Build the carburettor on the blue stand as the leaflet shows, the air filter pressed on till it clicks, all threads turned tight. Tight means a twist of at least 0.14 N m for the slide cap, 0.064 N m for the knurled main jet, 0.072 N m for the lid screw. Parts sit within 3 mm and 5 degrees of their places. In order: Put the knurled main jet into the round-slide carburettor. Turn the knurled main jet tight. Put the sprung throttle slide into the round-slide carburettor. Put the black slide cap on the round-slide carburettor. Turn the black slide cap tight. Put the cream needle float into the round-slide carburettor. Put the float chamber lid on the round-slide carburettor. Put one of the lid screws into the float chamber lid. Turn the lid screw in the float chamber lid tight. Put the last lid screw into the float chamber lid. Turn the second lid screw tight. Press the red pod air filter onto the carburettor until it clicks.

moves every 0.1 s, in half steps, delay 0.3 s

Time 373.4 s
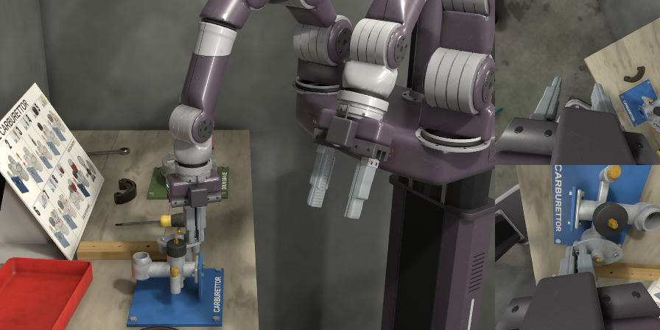C523 R474668558500600500402500480008e498552586 L530611473475591466420500560049e578518538

R500498502500614502500
R500498502500614500500
R500498502500614500500
R498498502500616502500
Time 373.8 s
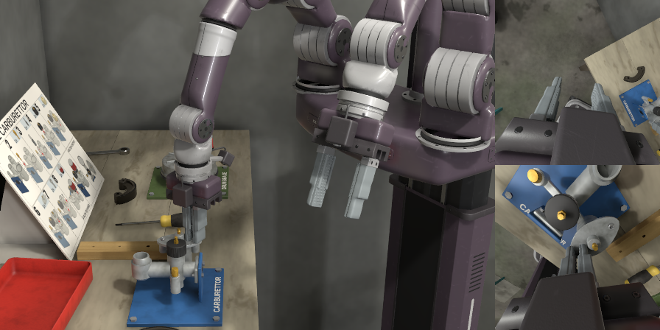C523 R474668558500600500420499560008e498552586 L530611473475591466420500560049e578518538

R498498502500616502500
R498498502500614502500
R499498504500614502500
R501498504500616502500
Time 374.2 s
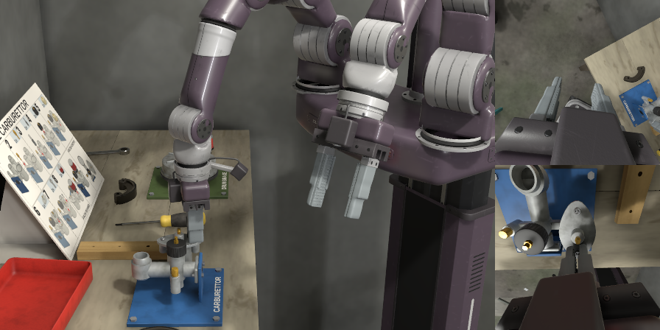C523 R474668558500600501480500598008e498552586 L530611473475591466420500560049e578518538

R501498504500616502500
R501498504500614500500
R501498504500614500500
R501498504502614502500
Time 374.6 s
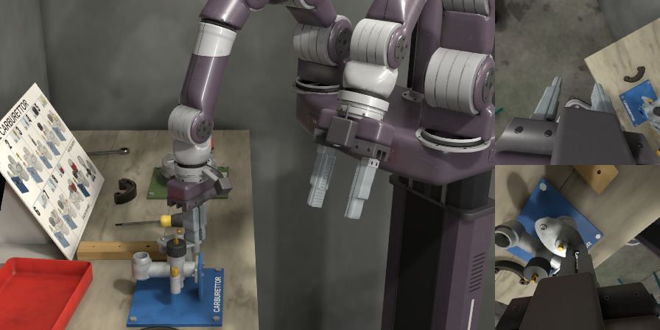C523 R474668558500600500559499581008e498552586 L530611473475591466420500560049e578518538

R501498504502616502500
R501498504500610502500
R501498504500568500500
R501498504500526500500
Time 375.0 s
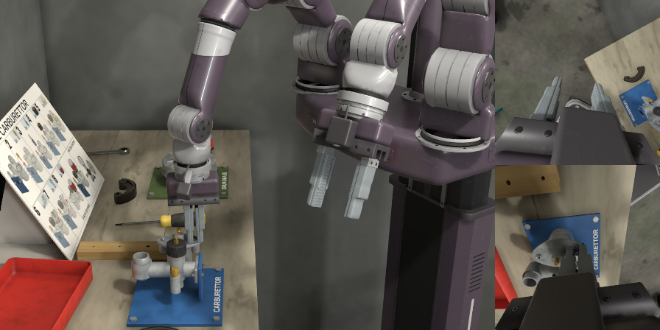C523 R474668558501600500600499500008e498552586 L530611473475591466420500560049e578518538

hold
hold
R501498504500500500510
R501498504500500500505
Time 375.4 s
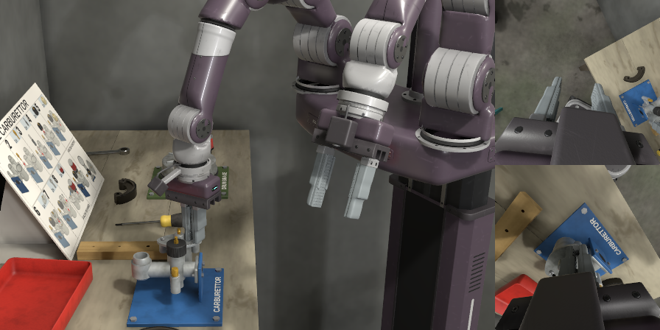C523 R474668558500600500587499451008e498552586 L530611473475591466420500560049e578518538

hold
hold
R498498502500492500500
R500494500500458500500
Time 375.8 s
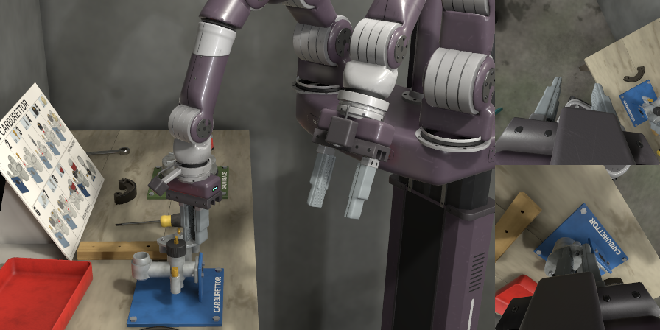C523 R474668558500600499587499450015e498552586 L530611473475591466420500560049e578518538

R502492502500422500500
R502492502500402500500
R500496502500398500500
R500498502500398498500
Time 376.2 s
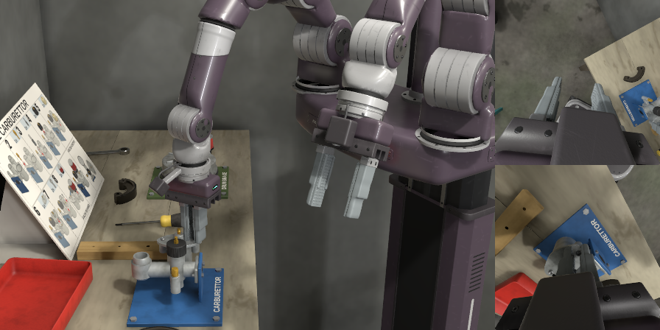C523 R474668559500600500592499461013e498551586 L530611473475591466420500560049e578518538

R500500502500400498500
R500500502498400498500
R500500502498398500500
R500500502500398500500
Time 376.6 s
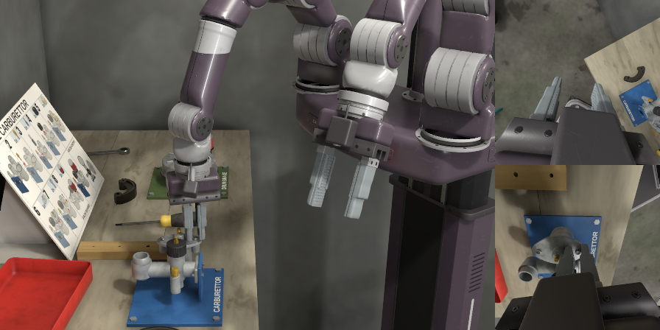C523 R474667559500600500597500523013e498551586 L530611473475591466420500560049e578518538

R502500502500400500500
R502500502500400498500
R500500502500400498500
R500500502500398500500
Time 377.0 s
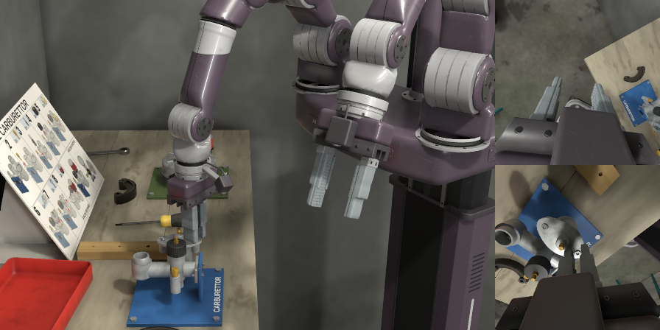C523 R474668559500600500557500583013e498551586 L530611473475591466420500560049e578518538

R500504502500400500500
R501506504500400498500
R500504502500406498487
R503504503500438500500
